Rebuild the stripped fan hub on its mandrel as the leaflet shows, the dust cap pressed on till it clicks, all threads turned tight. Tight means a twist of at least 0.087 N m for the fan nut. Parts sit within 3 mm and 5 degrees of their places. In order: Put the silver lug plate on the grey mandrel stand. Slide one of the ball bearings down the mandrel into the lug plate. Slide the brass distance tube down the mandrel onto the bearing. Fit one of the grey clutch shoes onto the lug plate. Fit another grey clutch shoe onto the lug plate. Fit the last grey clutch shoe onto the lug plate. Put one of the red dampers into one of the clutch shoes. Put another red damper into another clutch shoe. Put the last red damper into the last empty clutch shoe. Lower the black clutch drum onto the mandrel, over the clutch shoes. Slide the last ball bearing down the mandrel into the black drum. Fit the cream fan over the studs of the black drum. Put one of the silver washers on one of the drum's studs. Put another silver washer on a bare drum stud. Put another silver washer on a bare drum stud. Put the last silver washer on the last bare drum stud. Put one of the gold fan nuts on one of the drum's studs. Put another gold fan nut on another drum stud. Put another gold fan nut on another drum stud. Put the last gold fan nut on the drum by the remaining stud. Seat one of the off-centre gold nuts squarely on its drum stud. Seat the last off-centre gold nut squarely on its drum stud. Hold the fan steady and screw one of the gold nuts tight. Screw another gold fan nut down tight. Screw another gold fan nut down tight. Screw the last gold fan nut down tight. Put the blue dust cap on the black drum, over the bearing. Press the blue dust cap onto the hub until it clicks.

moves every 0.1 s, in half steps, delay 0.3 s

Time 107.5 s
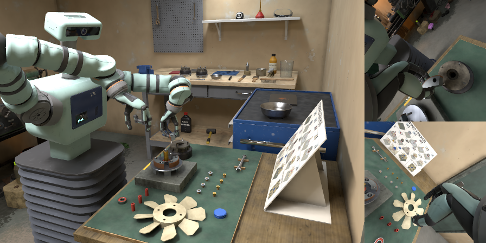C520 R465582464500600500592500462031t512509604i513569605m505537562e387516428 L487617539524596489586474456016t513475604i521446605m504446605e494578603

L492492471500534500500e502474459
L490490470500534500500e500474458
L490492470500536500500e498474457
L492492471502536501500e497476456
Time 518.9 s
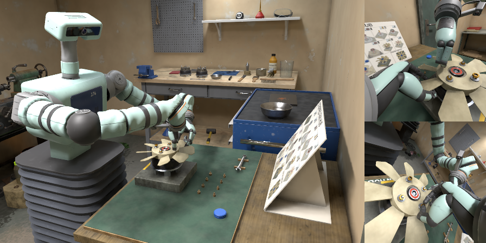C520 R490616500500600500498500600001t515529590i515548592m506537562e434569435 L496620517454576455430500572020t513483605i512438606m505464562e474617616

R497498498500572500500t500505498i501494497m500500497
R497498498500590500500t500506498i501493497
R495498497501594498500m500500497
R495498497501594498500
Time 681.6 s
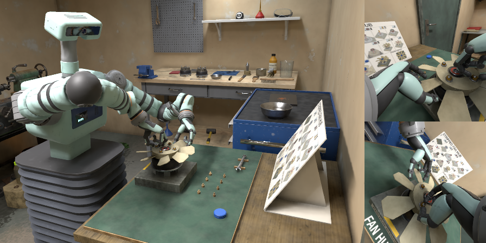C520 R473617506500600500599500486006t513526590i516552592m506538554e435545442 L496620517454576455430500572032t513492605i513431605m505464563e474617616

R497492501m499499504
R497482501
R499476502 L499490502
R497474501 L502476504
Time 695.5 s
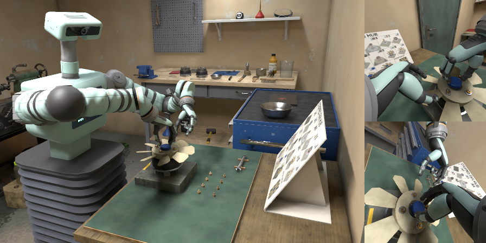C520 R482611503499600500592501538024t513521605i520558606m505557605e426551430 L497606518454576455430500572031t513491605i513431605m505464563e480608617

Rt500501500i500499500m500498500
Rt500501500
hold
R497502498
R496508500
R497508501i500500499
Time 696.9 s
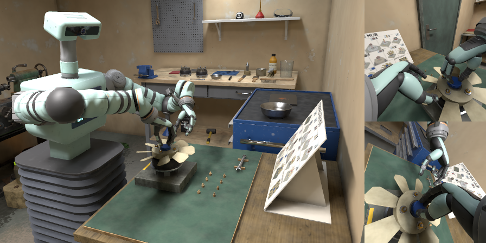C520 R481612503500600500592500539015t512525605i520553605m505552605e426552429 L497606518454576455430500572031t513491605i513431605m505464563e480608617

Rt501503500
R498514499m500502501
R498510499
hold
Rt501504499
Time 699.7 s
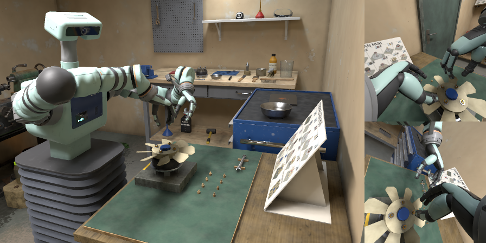C520 R482592503500600500592500539022t513522604i520557605m505557605e422540430 L497592518454576455430500572031t513491605i513431605m505464563e486599616

hold
hold
hold
hold
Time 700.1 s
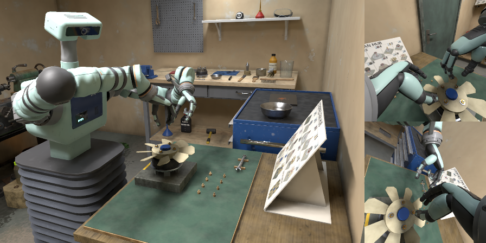C520 R481592503500600500592500539022t513522604i520557605m505557605e422540430 L497592518454576455430500572031t513491605i513431605m505464563e486599616

done
